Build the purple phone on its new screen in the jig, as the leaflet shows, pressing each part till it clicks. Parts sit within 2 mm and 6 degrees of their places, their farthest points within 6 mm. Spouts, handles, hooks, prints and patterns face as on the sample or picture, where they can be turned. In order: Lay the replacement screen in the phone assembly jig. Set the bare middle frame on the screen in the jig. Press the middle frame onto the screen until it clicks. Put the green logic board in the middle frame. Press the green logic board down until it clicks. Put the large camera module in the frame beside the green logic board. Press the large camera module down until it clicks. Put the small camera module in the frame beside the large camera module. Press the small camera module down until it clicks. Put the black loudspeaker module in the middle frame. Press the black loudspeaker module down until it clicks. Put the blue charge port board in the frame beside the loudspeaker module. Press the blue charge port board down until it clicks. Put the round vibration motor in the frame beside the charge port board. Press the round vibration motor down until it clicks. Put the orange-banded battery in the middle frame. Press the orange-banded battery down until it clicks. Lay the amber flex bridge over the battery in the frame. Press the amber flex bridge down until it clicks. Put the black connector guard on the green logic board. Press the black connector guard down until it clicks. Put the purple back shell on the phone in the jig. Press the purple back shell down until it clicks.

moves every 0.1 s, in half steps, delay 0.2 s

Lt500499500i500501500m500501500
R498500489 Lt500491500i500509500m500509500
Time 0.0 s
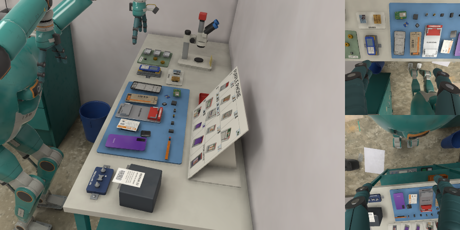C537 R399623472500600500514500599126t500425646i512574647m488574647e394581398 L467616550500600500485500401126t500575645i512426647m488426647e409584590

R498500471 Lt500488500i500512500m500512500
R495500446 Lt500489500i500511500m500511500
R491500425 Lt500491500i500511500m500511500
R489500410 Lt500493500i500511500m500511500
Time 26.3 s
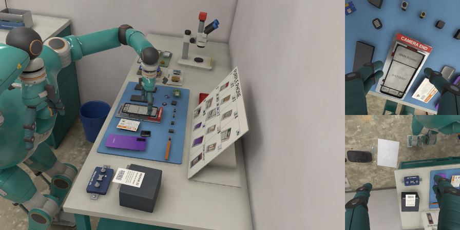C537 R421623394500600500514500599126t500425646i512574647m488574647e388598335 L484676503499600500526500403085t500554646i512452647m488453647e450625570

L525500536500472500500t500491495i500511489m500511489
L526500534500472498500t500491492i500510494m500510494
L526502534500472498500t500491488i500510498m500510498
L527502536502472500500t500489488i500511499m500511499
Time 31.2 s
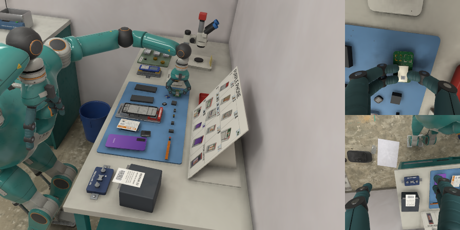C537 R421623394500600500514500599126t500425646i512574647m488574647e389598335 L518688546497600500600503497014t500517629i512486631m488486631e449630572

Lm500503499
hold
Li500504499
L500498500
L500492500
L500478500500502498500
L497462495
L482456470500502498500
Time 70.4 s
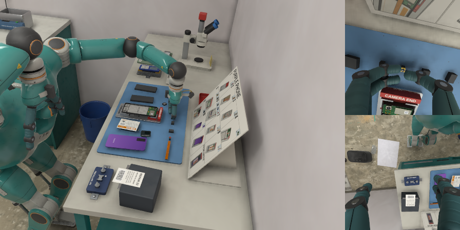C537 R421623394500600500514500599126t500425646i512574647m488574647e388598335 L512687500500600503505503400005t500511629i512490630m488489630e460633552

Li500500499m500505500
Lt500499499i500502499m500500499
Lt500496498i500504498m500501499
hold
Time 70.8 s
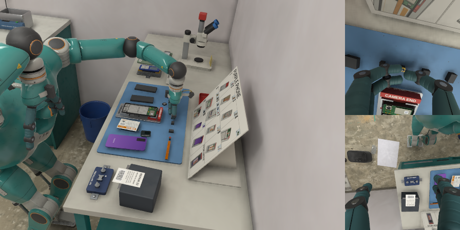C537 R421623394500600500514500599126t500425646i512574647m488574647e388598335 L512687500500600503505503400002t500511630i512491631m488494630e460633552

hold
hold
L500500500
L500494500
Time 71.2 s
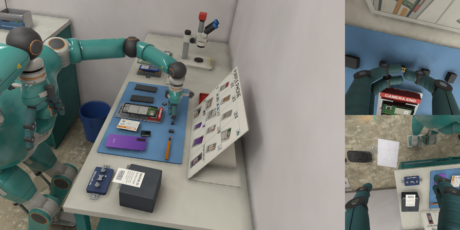C537 R421623394500600500514500599126t500425646i512574647m488574647e388598335 L512687500500600503505503400001t500510630i512491631m488494629e460633552

L500480500
L496466501
L475458505
L449458510500498500500
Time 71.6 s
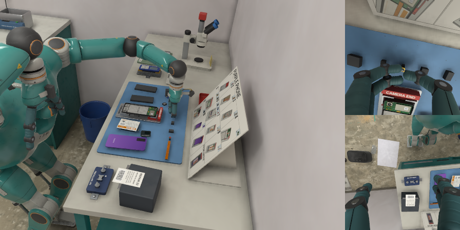C537 R421623394500600500514500599126t500425646i512574647m488574647e388598335 L512683500500600503505503400000t500510630i512491631m488494629e460631552

L425472518498496500500
L410490521
L412504521500498502500
L423512517500498502500
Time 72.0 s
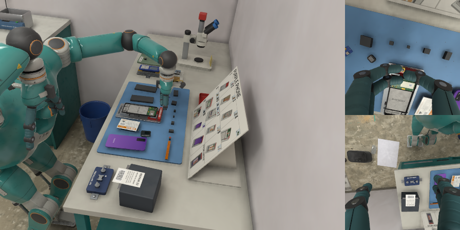C537 R421623394500600500514500599126t500425646i512574647m488574647e388598335 L500677503501600502507502400000t500510630i512491631m488494629e456628560

L451522511
L479524504
L494518501
hold
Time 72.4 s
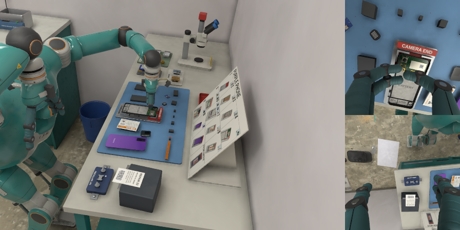C537 R421623394500600500514500599126t500425646i512574647m488574647e388598335 L486681506501600502507502400000t500510630i512491631m488494629e450628570

hold
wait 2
L500502498500502500500
L500504498500506500500i500505497
L500506498
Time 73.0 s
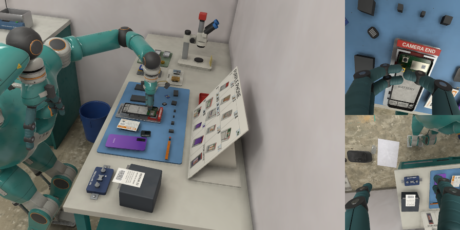C537 R421623394500600500514500599126t500425646i512574647m488574647e388598335 L486682506500600502507502400000t500510630i512491631m488494629e450629571

L500508500
L500506500
L500504500
hold
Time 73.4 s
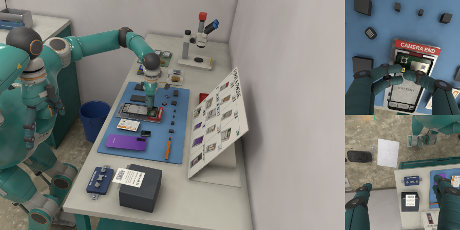C537 R421623394500600500514500599126t500425646i512574647m488574647e388598335 L486683506500600502505502400000t500510630i512491631m488494629e450629570

hold
hold
hold
hold
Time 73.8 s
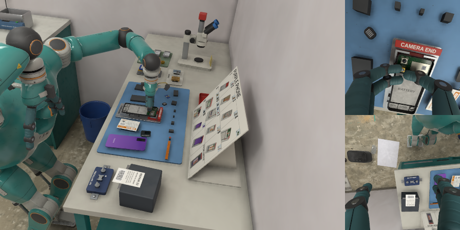C537 R421623394500600500514500599126t500425646i512574647m488574647e388598335 L486684506500600502505502400000t500510630i512491631m488494629e450630570

Lt500499499i500503499
Lt500501500i500501500
Lt500502500i500498500m500498500
Lt500503500i500497500m500497500
Lt500504500i500495500m500495500
Lt500504500i500494500m500493500
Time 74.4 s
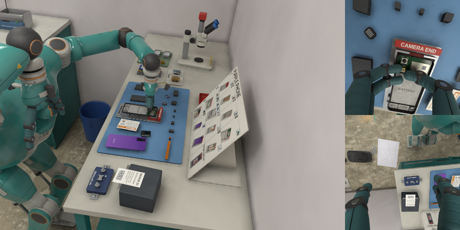C537 R421623394500600500514500599126t500425646i512574647m488574647e388598335 L486684506500600502505502400002t500511630i512490631m488494629e450630570

Lm500494501
Li500495500
hold
hold
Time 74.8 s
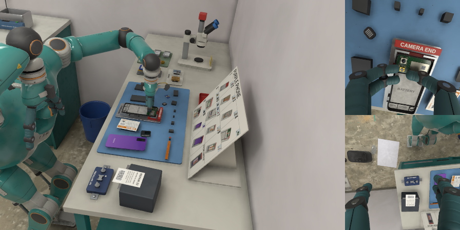C537 R421623394500600500514500599126t500425646i512574647m488574647e388598335 L486684505500600502505502400012t500515630i512486630m488487630e450630570

hold
hold
L502492502494500501500t500508500i500492501m500492501
L501484506486500499500i500491500
L501488515480500500500i500495500m500493500
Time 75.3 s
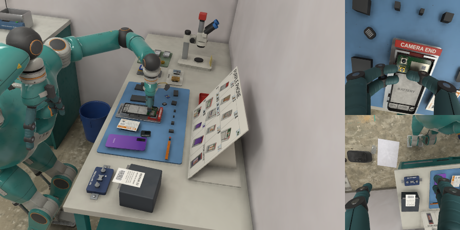C537 R421623394500600500514500599126t500425646i512574647m488574647e388598335 L486684505500600502505502400014t500516630i512483630m488486630e450630570

L504496521476500499500i500499500
L505502524478498500500i500502500
L504506519482498498500
L502512511488500500500
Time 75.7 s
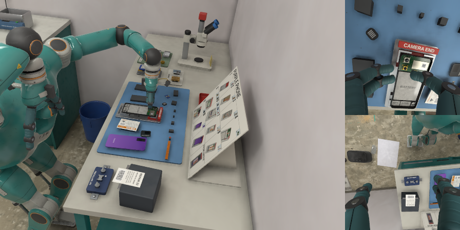C537 R421623394500600500514500599126t500425646i512574647m488574647e388598335 L486682508501599488505488401029t500523630i512476631m488479631e444629577

L502514502
hold
L500504500
hold
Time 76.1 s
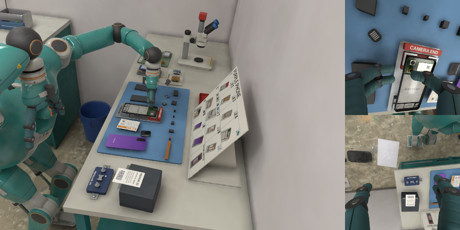C537 R421623394500600500514500599126t500425646i512574647m488574647e388598335 L487684510501598479505479402029t500524630i512478631m488478630e440629582

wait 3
L498502500
L498510500
L500516498
L500520498e502500498
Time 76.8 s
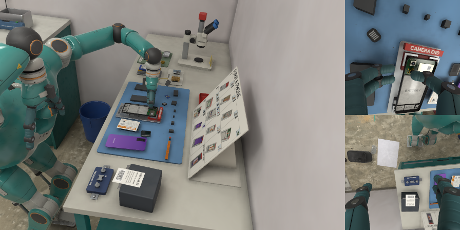C537 R421623394500600500514500599126t500425646i512574647m488574647e388598335 L487684510501598479505479402029t500524629i512478631m488478630e440629582

L500526498
L498530500t500501503
L500534502t500502505
L499532504t500503507
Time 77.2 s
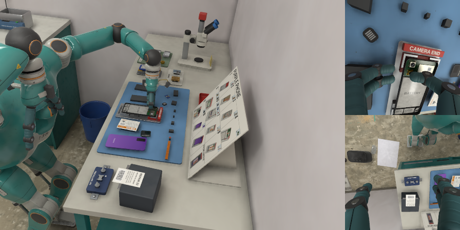C537 R421623394500600500514500599126t500425646i512574647m488574647e389598335 L487686509502598478505478403026t500521625i512478631m488478630e440629581

Lt500504509
L499530506t500505510
L499528506t500506511
L498514508t500506512
L498498510t500507512
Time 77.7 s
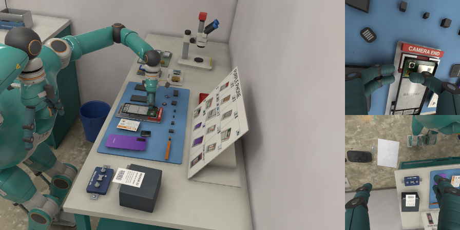C537 R421623394500600500514500599126t500425646i512574647m488574647e389598335 L487686509502597477505477403025t500520624i512478631m488478630e440630582

L499482506t500507510
L500470502t500507508
L500466498t500503503
L500472500t500497496
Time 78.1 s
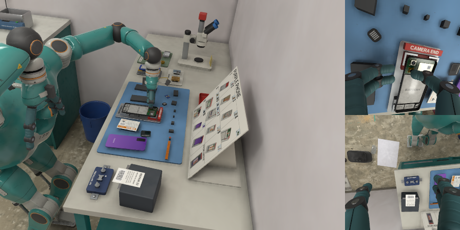C537 R421623395500600500514500599126t500425646i512574647m488574647e389598335 L487683510501598478505478402031t500526635i512478631m488478630e440628582

L500484502t500495493
hold
L500500500
hold
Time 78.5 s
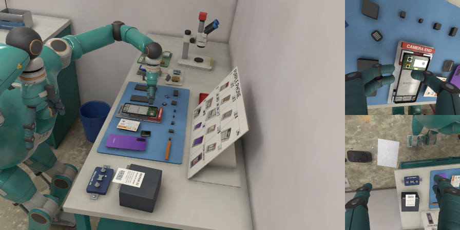C537 R421623394500600500514500599126t500425646i512574647m488574647e389598335 L487678510501598479505479402029t500524631i512478631m488478630e440627581

hold
L511500508504488501500
L519500516506478501500t500498499i500502499m500502499
L524500521507472504500t500498500i500503500m500503500
L524498523509468504500t500500499i500501500m500501500
L524498523509466504500t500498499i500502500m500502500
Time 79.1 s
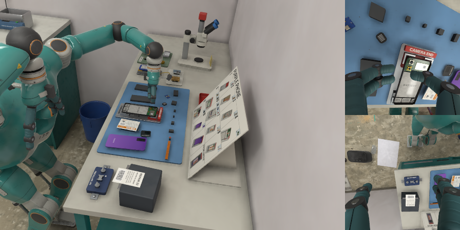C537 R421623394500600500514500599126t500425646i512574647m488574647e389598335 L489678512502598481513481403028t500523629i512478631m488479630e440626581

L526500524509466504500t500501500i500501500m500500501
L524500521509468504500t500498500i500502500m500502500
L524502521509468504500t500498501
L524506521509466504500t500498500
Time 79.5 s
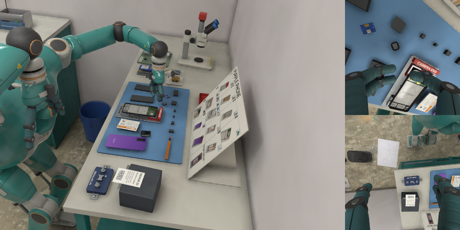C537 R421623394500600500514500599126t500425646i512574647m488574647e389598335 L494678517502599488538488408024t500521629i512480630m488481630e442626579

L521514518509466504500
L518522514509468504500i500501500m500502500
L512528511509468504500m500500501e511500488
L505530505507474504500m500500501e505502493
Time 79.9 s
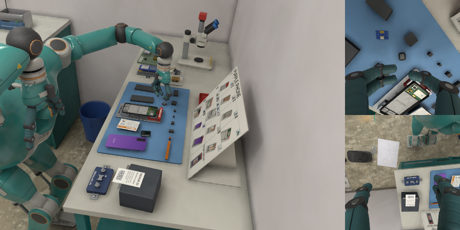C537 R421623394500600500514500599126t500425646i512574647m488574647e389598335 L499679522501600495560496420021t500520629i512482630m488482630e445627576

L502526500504482501500m500499500
L500518500502492500500i500499500
L500506500502498500500
hold
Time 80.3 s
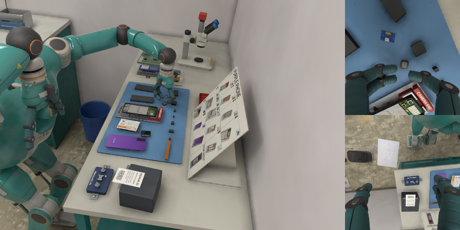C537 R421623394500600500514500599126t500425646i512574647m488574647e388598335 L501685523499600500574501433020t500519629i512483630m488482631e447628574

hold
hold
L502508498
L504518499
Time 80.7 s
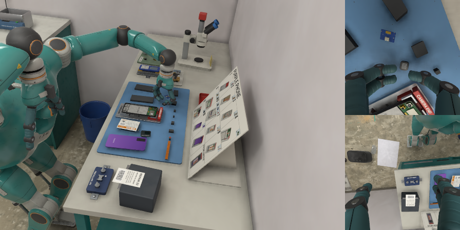C537 R421623394500600500514500599126t500425646i512574647m488574647e388598335 L501686523499600501575502434021t500519629i512482630m488482631e447629574

L502520498
L502516498
L500508500
hold
